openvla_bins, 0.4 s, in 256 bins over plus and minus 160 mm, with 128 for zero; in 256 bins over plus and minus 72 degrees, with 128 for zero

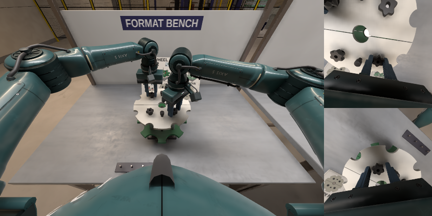R 53 11 461, 0 70 71, -69 51 -51, 43. L -52 -71 544, 0 71 71, -100 -6 6, 28. Base. Head 0 45. Camera 542, 0 -71 -71

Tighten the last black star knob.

128 128 128 128 128 128 99 128 128 128 128 134 134 1 128 128 128 128 128
